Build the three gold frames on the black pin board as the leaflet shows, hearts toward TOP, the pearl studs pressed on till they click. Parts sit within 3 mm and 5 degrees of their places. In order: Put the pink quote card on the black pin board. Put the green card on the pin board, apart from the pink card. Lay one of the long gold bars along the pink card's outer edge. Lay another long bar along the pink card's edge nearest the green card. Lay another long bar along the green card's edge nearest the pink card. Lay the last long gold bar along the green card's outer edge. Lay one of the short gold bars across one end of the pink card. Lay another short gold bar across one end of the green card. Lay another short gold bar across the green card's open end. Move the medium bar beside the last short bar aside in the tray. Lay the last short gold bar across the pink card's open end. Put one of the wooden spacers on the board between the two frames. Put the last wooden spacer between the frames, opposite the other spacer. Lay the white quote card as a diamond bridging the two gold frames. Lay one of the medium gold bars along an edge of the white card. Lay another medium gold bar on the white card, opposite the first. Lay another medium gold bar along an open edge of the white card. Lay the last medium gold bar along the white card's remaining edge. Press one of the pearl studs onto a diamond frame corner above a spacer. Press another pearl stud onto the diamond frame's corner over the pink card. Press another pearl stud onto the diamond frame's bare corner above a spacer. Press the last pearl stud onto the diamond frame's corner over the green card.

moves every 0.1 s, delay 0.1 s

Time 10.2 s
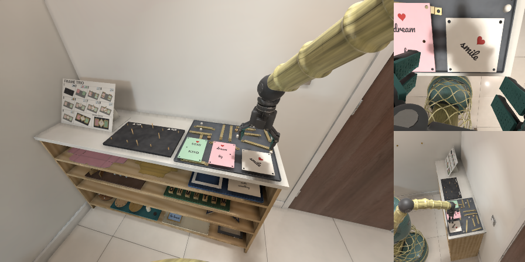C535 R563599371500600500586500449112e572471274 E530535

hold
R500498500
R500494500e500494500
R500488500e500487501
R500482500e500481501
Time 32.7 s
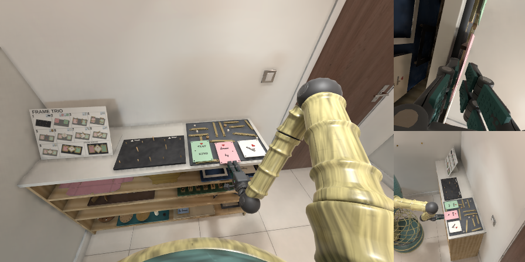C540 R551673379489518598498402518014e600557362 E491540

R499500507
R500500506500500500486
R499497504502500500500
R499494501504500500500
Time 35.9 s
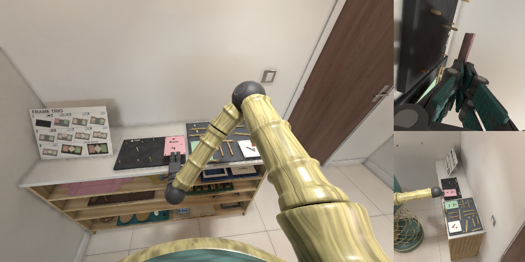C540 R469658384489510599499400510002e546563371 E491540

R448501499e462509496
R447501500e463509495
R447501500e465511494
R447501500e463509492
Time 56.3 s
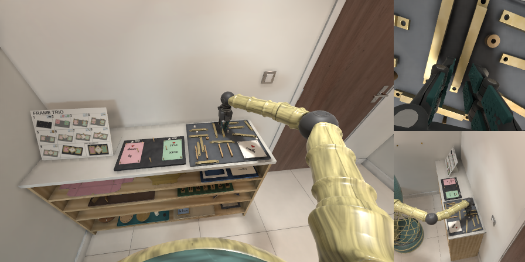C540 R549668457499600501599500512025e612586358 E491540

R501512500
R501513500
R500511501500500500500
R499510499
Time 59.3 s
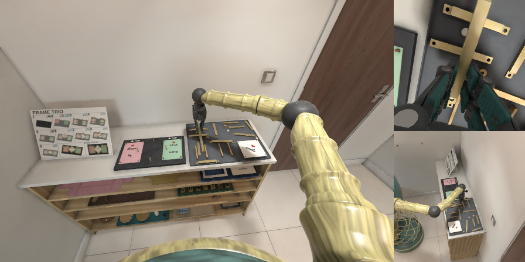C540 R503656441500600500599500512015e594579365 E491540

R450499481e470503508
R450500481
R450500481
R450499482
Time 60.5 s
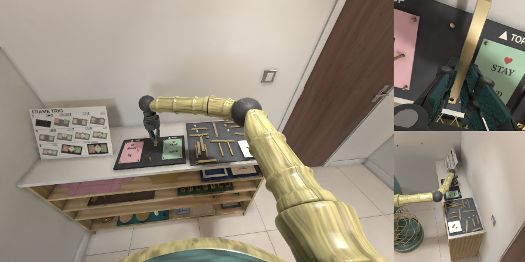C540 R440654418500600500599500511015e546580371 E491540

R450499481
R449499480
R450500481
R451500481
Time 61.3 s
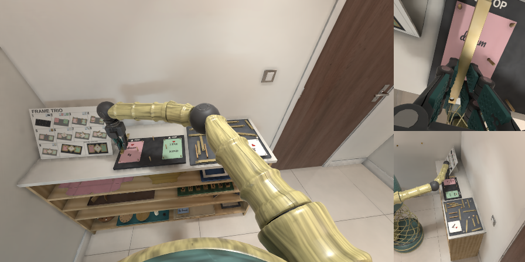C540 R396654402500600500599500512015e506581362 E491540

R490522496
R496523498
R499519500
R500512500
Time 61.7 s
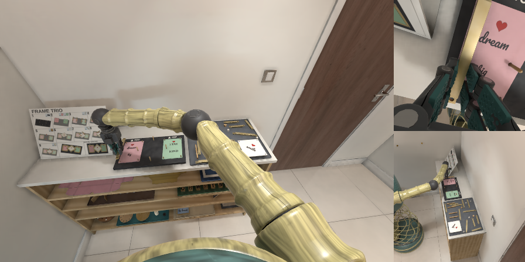C540 R388662399500600500599500512015e500586359 E491540

hold
R501500500
hold
hold
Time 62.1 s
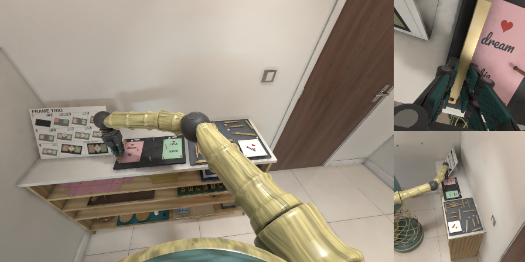C540 R389665399500600501599500512015e500588359 E491540

hold
R500501500
R500503499
R500505499
R500505500
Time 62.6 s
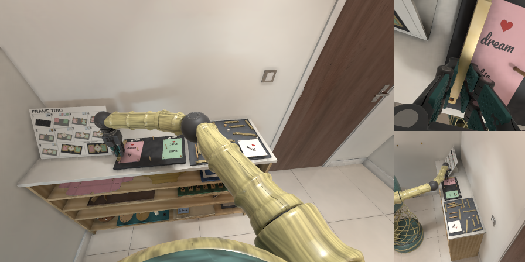C540 R389666399500600501599500512015e500588359 E491540

R500507500
R500508499500501500500
R500506499
hold
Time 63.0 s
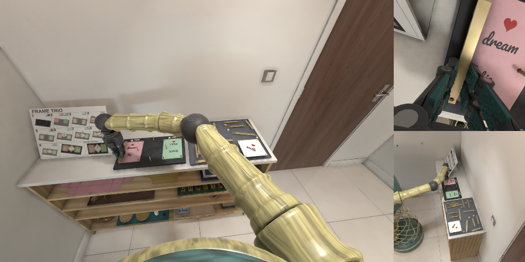C540 R389669399500600500599500511015e500590359 E491540

hold
hold
hold
R500500500500500500510
hold
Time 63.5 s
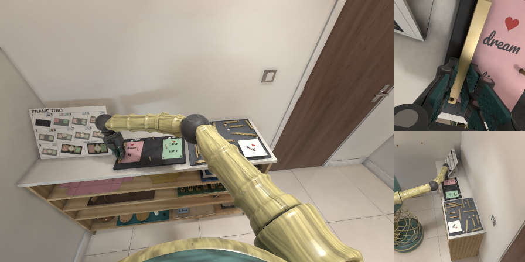C540 R389670399500600500599500511015e500590359 E491540

hold
hold
R500498500
R500493500
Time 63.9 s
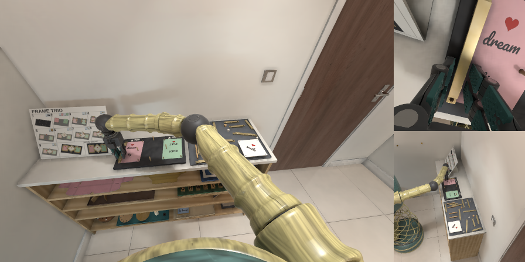C540 R389670399500600500599500511025e500590359 E491540

R500485500
R500474500
R502465501
R509467503
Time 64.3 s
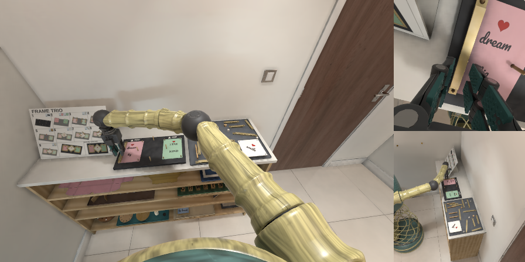C540 R389661399500600501599500511025e501586360 E491540

R516476506
R527487511
R538496515e535499514
R545500518e543502514
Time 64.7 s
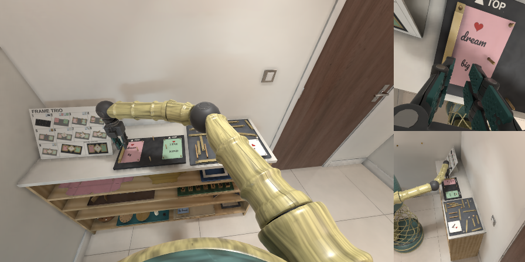C540 R398652402500600501599500511025e509580363 E491540

R549501519
R551502519
R553503520
R552502521
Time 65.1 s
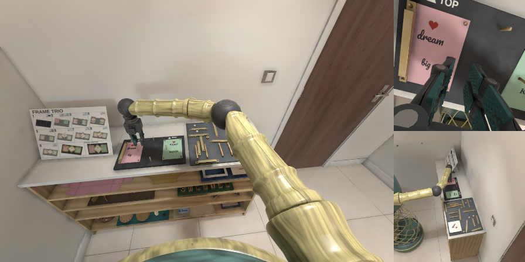C540 R417654409499600501599500511025e529580369 E491540

R552501520499501499500
R550501519
R550501520
R550501520e541501500
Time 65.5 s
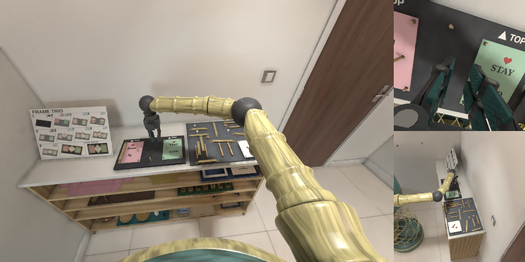C540 R440654418500600500600500510025e549579372 E491540

R551501520e540503499
R551502520
R551502520500501500500
R550501519
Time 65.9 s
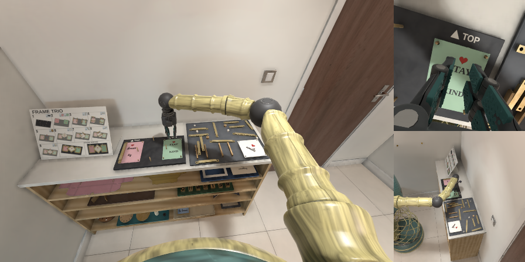C540 R465655428500600500600500510025e566580371 E491540

R551501520
R551502520
R551502520e532502493
R551502520e531503492
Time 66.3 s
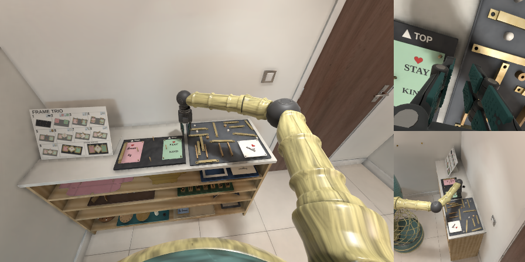C540 R487656436500600500600500509025e582579369 E491540

R551501520e530502491
R550501519
R550502519500501499500
R550502520
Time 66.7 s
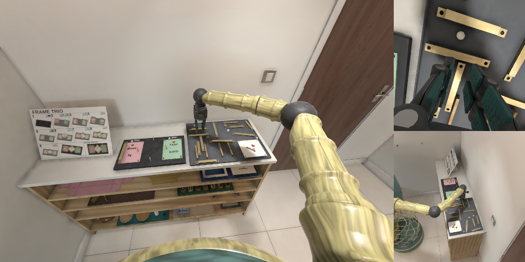C540 R507657444500600500600500509025e595580365 E491540

R549501519
R545503517
R540505515
R526512510
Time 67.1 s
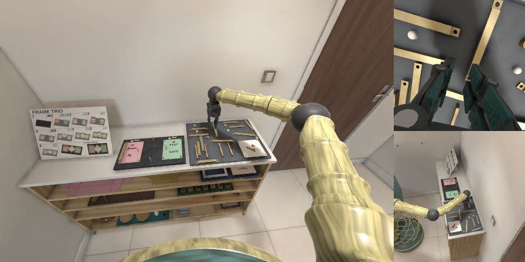C540 R531658453500600500600500508025e604580362 E491540

R514517506e503513498
R504518502e500513499
R500515500e499508500
R498508499e499503500
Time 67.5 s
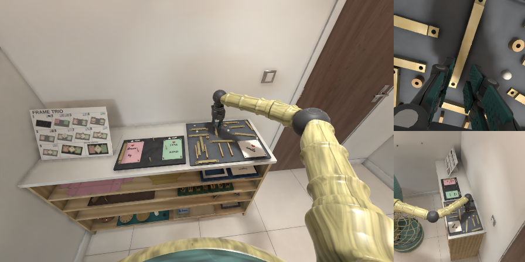C540 R537666455501600500600499508025e606584360 E491540

R499502499
hold
hold
R499500500
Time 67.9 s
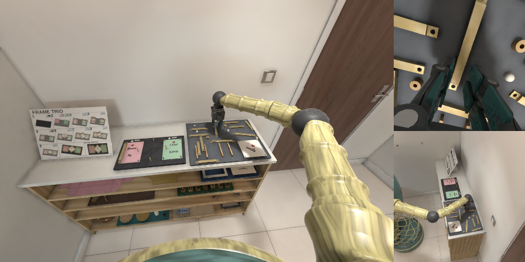C540 R537667455501600500600499508025e606585361 E491540

hold
R499502500
R499506500
R500510501
R501513501
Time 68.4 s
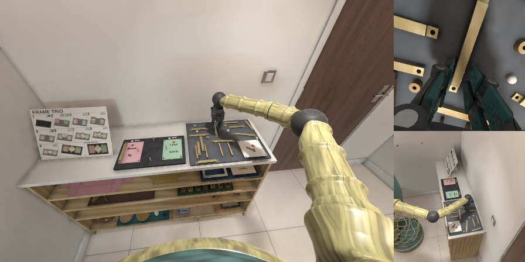C540 R537669456501600500600499508025e605586361 E491540

R501512500
R500510500501501501500
R499507500
R500503499500500500500
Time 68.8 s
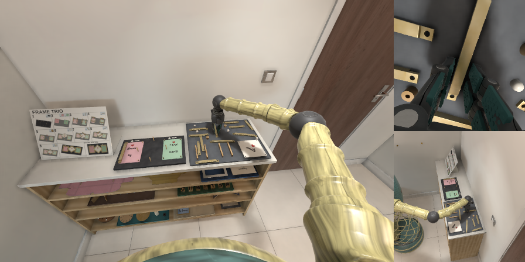C540 R537674456500600500600500508025e605588361 E491540

hold
hold
R499500500500500500475
hold
hold
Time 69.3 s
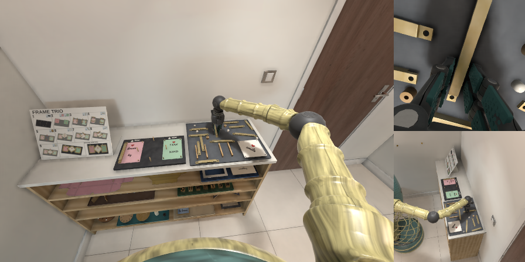C540 R537674456500600500600500508023e605589361 E491540

hold
R500496499
R500490500
R500479500
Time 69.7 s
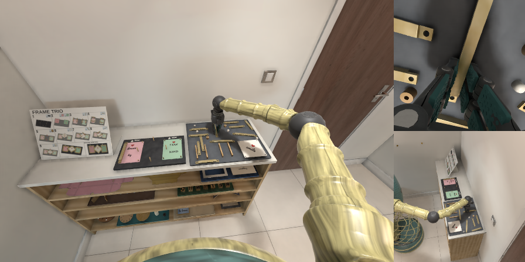C540 R537674456500600500600500508015e605588361 E491540

R499468499
R495464497
R489467495
R480476491
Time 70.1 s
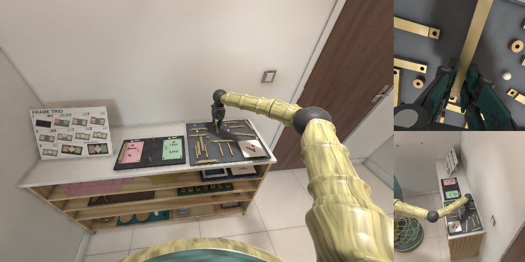C540 R536662455500600501600500508015e607582361 E491540

R470486487
R462493483e489499504
R456497480500499500500e485500506
R453500478e482501507
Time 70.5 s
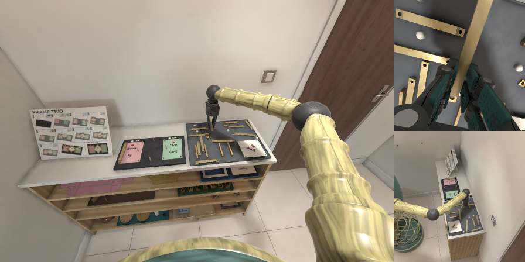C540 R524655450500600501600500508015e603579362 E491540

R450499477e477500509
R451499477e476500509
R451499478e475500508
R452500477500499500500e474503508
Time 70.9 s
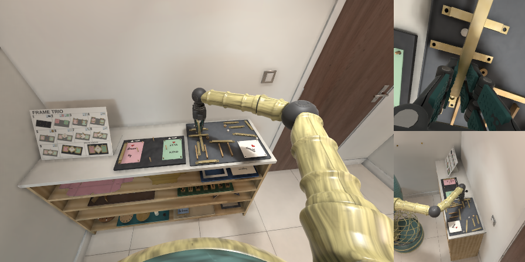C540 R503654441500600501600500508015e595578365 E491540

R452499478
R452502477
R451498478
R451500477
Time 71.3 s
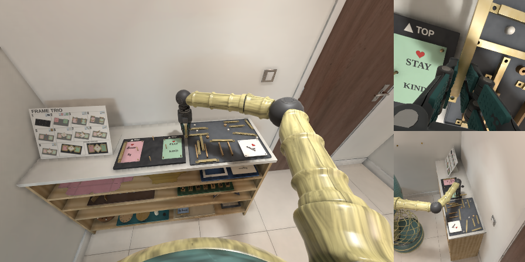C540 R482653431500600501600500509015e583577369 E491540

R452500478
R452500478499499500500
R452500477
R452500477
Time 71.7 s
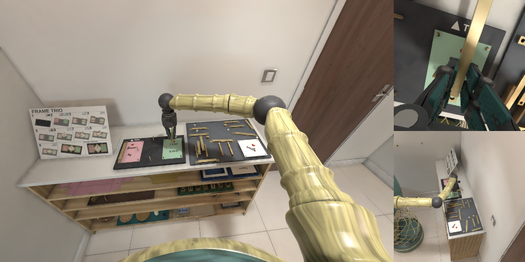C540 R461654422500600500600500510015e567577371 E491540

R452500478501499501500
R452500478
R452499478
R453499478
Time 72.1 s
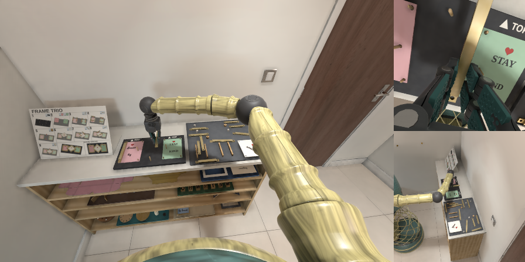C540 R442654413500600500599500511015e550577372 E491540

R455500479
R462503482
R471507487e474515496
R482513491e483517497
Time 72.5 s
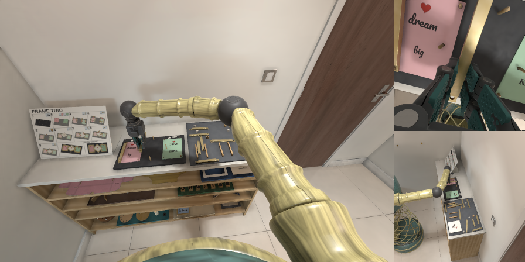C540 R420654403500600501599500511015e533577370 E491540

R491521496
R496522498
R499520499
R500511500
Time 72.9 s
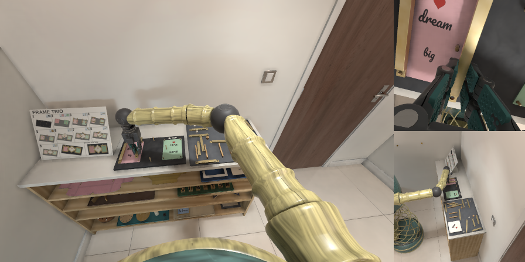C540 R414663401500600501599500511015e528585369 E491540

R501505500
hold
R501499500
hold
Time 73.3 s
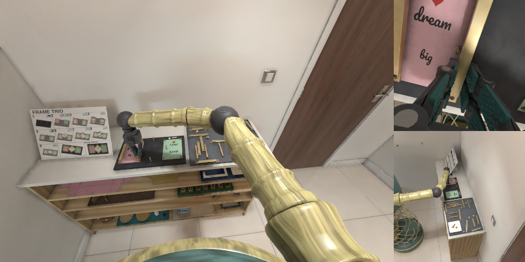C540 R415667401500600501599500511015e528587369 E491540

hold
R500502500
R500504500
R500505500
R500505500
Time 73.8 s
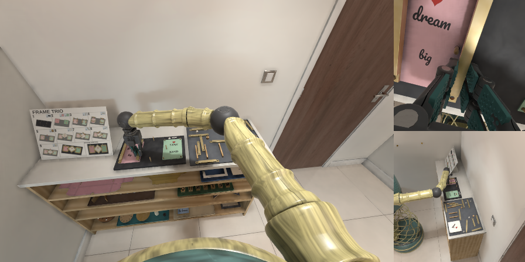C540 R415667401500600501599500511015e528587369 E491540

R500507500
R500508500
R500505500
hold
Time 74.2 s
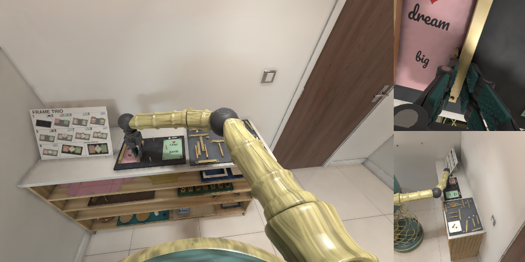C540 R415670401500600501599500511015e528589368 E491540

hold
hold
hold
R500500499500500499510
hold
